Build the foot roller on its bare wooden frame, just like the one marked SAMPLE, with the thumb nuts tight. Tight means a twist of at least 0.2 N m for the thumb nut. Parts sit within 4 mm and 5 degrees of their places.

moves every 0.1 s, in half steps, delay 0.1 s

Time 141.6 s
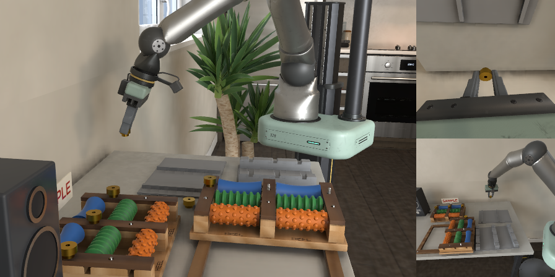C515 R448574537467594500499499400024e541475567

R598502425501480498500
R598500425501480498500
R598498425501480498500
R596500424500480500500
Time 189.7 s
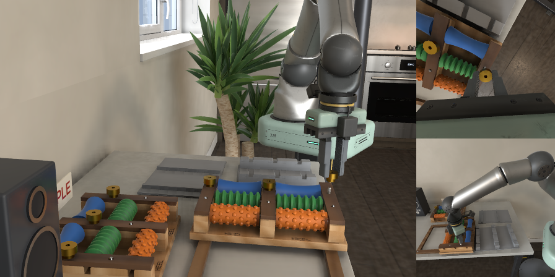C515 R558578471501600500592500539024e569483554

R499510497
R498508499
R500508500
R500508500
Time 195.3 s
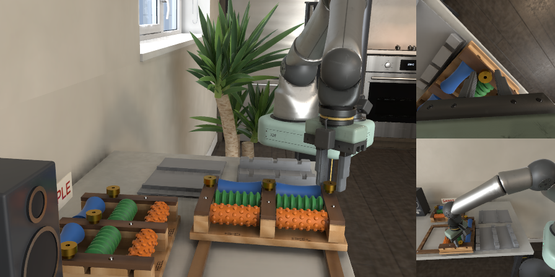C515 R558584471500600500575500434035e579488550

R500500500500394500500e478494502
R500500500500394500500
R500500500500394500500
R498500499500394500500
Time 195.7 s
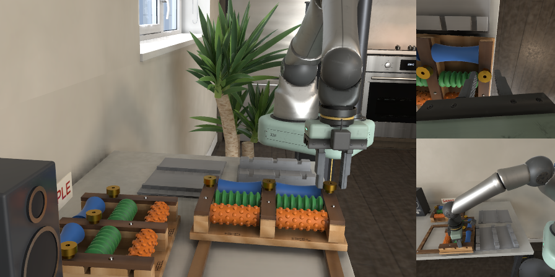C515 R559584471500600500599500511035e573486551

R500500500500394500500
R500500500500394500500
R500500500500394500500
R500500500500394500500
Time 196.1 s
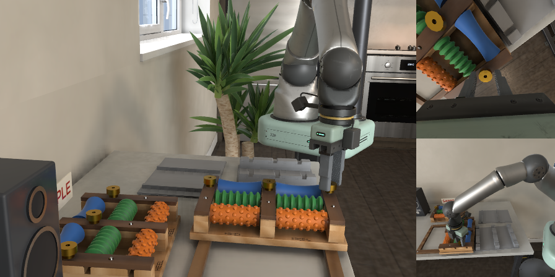C515 R558584471500600500559500581035e566485552

R500502500500394500500
R500502500500394500500e478502502
R500500500500394500500
R502498501500394500500
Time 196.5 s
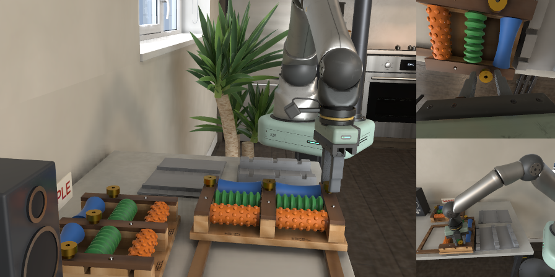C515 R558584471500600500480500598035e559486552

R500500500500394500500
R500500500500394500500
R500500500500396500500
R500500500500432500500
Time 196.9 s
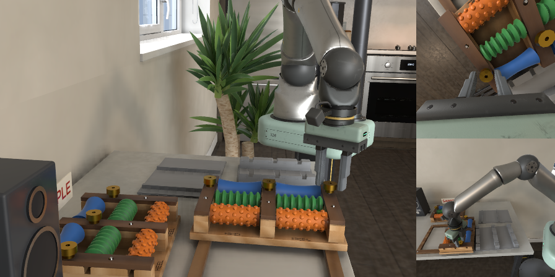C515 R558584471500600500415500552035e553487552

R500502500498474499500
hold
R500500500500502500465
R500500500
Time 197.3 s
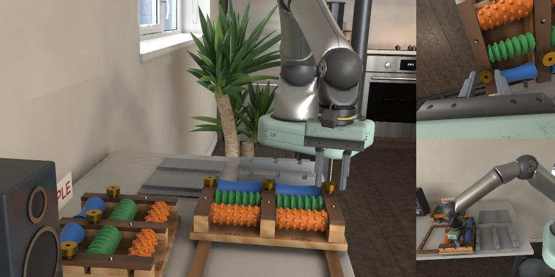C515 R558584471500600499405500533035e550487553

hold
hold
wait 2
R500500500501546498500
R500500500501592498500
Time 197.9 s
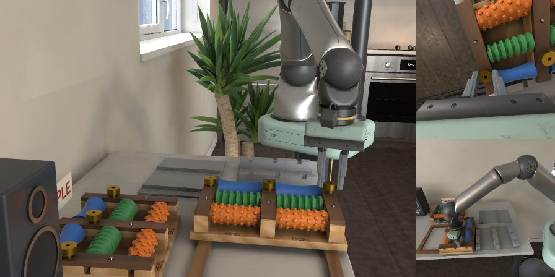C515 R558584471500600500408500538026e550487553

R500500500500604500500
R500500500500604500500e535494498
R502500501500606500500
R500500500500602500500
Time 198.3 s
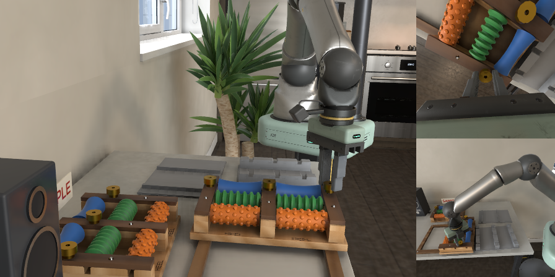C515 R558584471500600500464500593026e556486552

R500500500498576499500
R500500500498548499500
R500500500500538500500
R500500500500536500500
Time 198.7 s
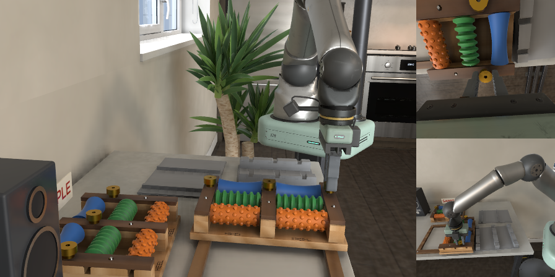C515 R558584471500600500516500599026e561486552

R500500500498534499500
R500500500500540500500
R500500500500566500500
R500500500500592500500
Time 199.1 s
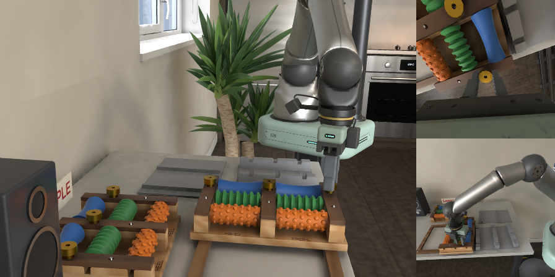C515 R558584471500600500547500588026e563486552

R500500500500602500500
R500500500500606500500e535502498
R500500500500608500500
R500500500500606500500
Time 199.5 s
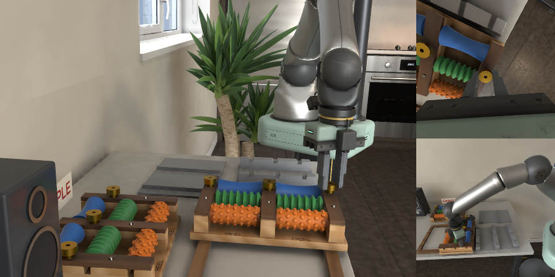C515 R558584471500600500596500528026e570486551

R500500500500606500500
R500500500498606499500
R500500500498606499500
R500500500501606498500
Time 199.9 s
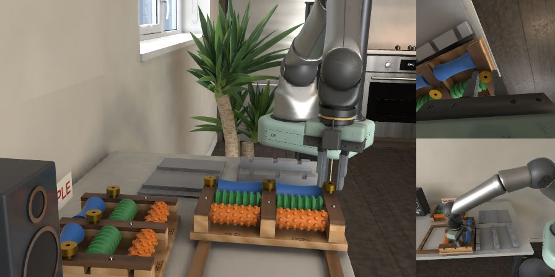C515 R558584471499600500586500448026e576487551

R500500500501606498500e532512495
R500500500498606499500
R500500500498606499500
R500500500498606499500
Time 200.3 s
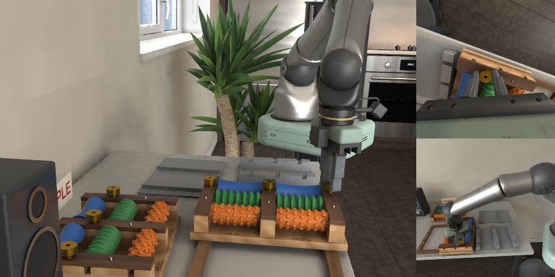C515 R558584471500600500510500400026e584490550

R500500500500606500500
R500500500500606500500
R500500500500606500500e531518497
R500500500500606500500
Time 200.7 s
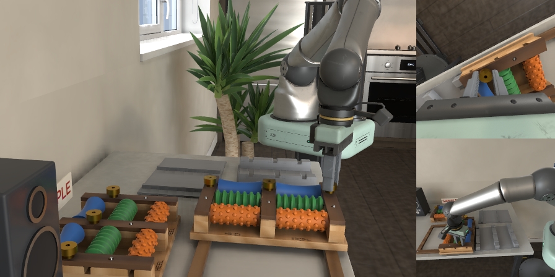C515 R558584471500600500441500419026e588492549

R500500500500606500500
R500500500500600500500
R500500500500562500500
hold
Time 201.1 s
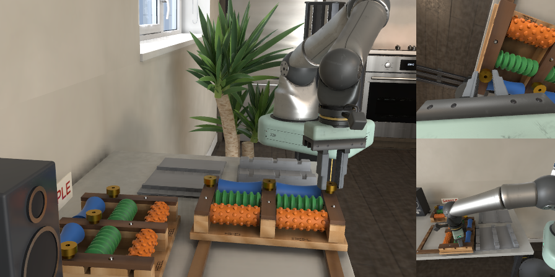C515 R558584471500600500402500481026e594496548

R500500500500502500500
hold
R500500500500500500510
R500500500500500500509
hold
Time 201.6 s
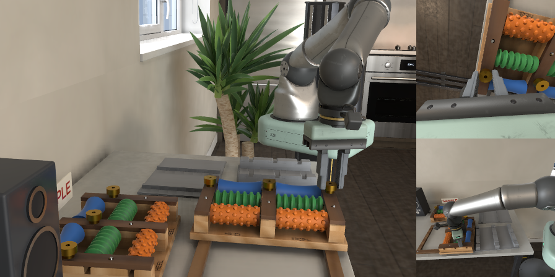C515 R558584471500600500401500485027e595496548

hold
R500500500500492500500
R500500500500454500500
R500500500500414500500
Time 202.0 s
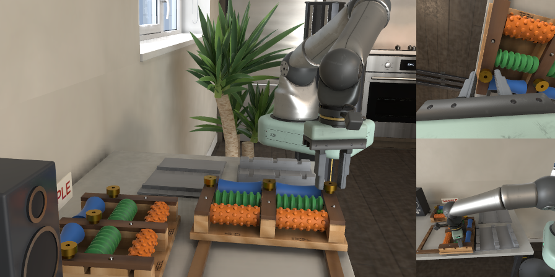C515 R558584471500600500402500482035e594496548

R500500500500396500500e480486503
R500500500500394500500
R500500500500394500500
R498500499500394500500
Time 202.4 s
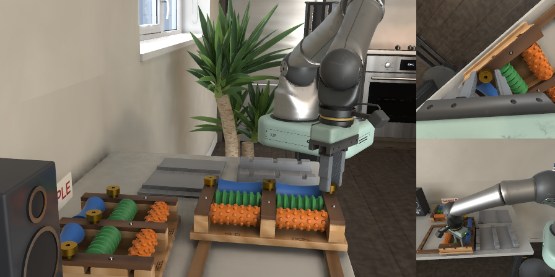C515 R559584470500600500439500421035e590493549

R500500500500394500500
R502500501500394500500
R500498500500394500500
R500500500500394500500e478492502
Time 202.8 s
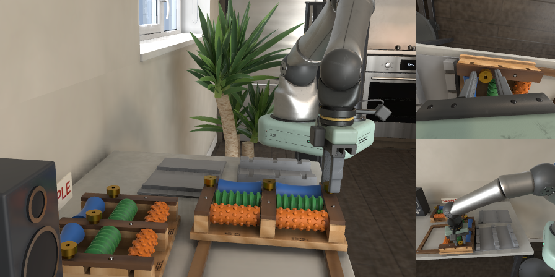C515 R559584471500600500517500402035e583489550

R500500500500394500500
R500500500500394500500
R498498499500394500500
R500500500500394500500
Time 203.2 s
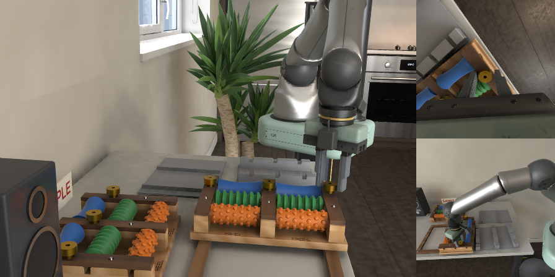C515 R558584470500600500584500446035e577487551

R502500501500394500500
R499500502500394500500
R500500500500394500500
R500500500500394500500e478498502
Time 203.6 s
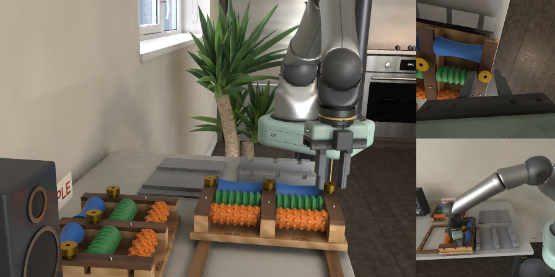C515 R558584471500600500597500526035e570486551

R500500500500394500500
R500500500500394500500
R498500499500394500500
R500500500500394500500
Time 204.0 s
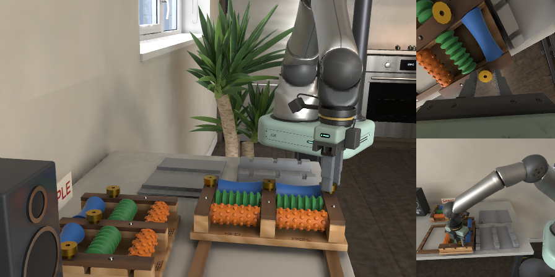C515 R558584471500600500547500588035e564486552

R502502501500394500500
R500500500498394499500
R500500500498394499500
R500500500500394500500
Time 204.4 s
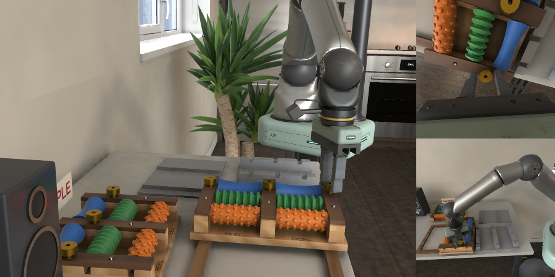C515 R558584471500600500466500594035e557486552

R500500500500394500500
R500500500500402500500e480504501
R500500500500440500500
R500500500500480500500
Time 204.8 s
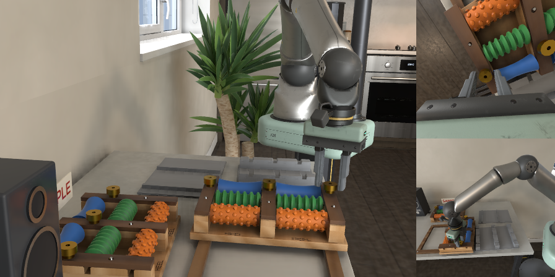C515 R558584471500600500409500541035e551487552

hold
R500500500500500500465
hold
hold
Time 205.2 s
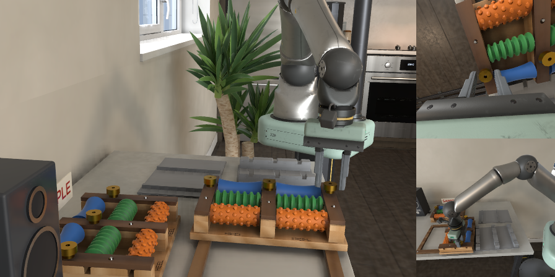C515 R558584471500600500405500533030e550488552

hold
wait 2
R500500500500548500500
R500502500500594500500
R500502500500606500500
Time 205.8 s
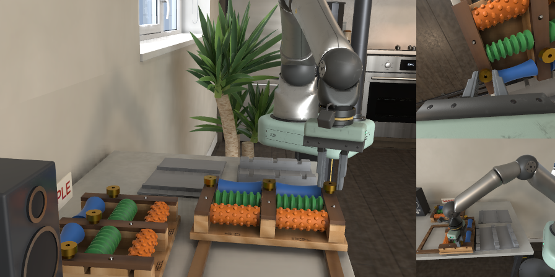C515 R558584471500600500412500547025e552487552

R500500500500606500500
R500500500500606500500
R500500500500600500500
R500500500500574500500
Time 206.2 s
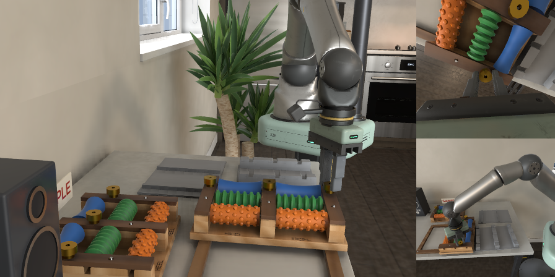C515 R558584471500600500474500597025e558486552

R500500500500548500500
R500500500500538500500
R500500500500536500500
R500500500500534500500
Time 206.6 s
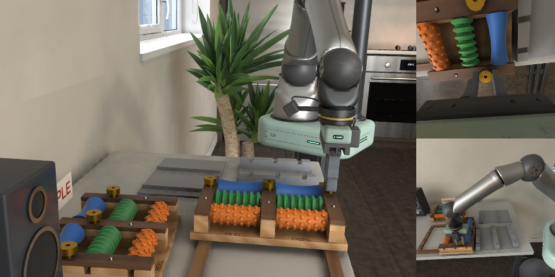C515 R558584471500600500520500598025e561486552

R500500500500540500500
R500500500500566500500e526500499
R500500500500592500500
R500502500500604500500
